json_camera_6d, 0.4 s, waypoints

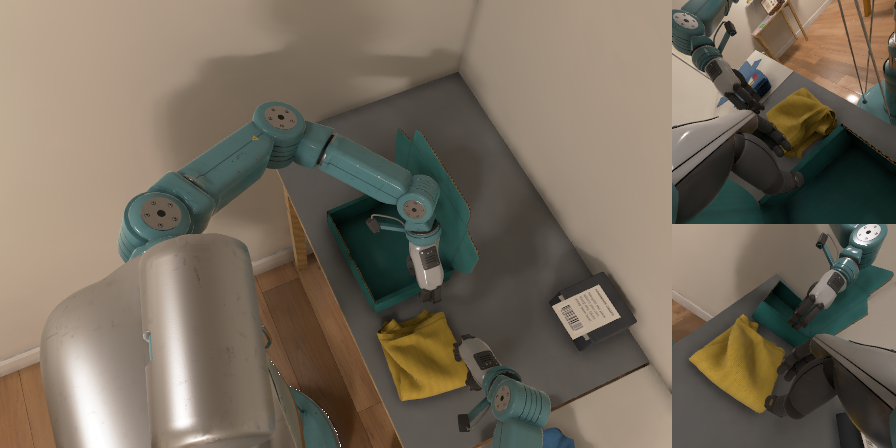R 249 279 1161, 0 43 90, -23 -88 42, 34, tips 15 22 124, 21 71 125, 4 71 125. L 167 120 1232, -3 35 94, -38 -87 31, 36, tips 15 -21 124, 21 -72 125, 5 -72 126. Base. Camera 1254, 0 -43 -90
{"right": {"position": [0.249, 0.279, 1.161], "rotation": [-0.973, 0.209, -0.100, -0.231, -0.878, 0.419], "gripper": 0.034, "thumb": [0.015, 0.022, 0.124], "index": [0.021, 0.071, 0.125], "middle": [0.004, 0.071, 0.125]}, "left": {"position": [0.167, 0.120, 1.232], "rotation": [-0.924, 0.346, -0.164, -0.381, -0.870, 0.313], "gripper": 0.036, "thumb": [0.015, -0.021, 0.124], "index": [0.021, -0.072, 0.125], "middle": [0.005, -0.072, 0.126]}, "base": [0.000, 0.000, 0.000]}

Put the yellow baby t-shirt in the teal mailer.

{"right": {"position": [0.249, 0.278, 1.160], "rotation": [-0.973, 0.209, -0.100, -0.231, -0.878, 0.419], "gripper": 0.034, "thumb": [0.015, 0.022, 0.124], "index": [0.021, 0.071, 0.125], "middle": [0.004, 0.072, 0.125]}, "left": {"position": [0.147, 0.260, 1.157], "rotation": [-0.936, 0.315, -0.156, -0.351, -0.851, 0.391], "gripper": 0.036, "thumb": [0.015, -0.022, 0.125], "index": [0.021, -0.071, 0.125], "middle": [0.005, -0.071, 0.125]}, "base": [0.000, 0.000, 0.000]}
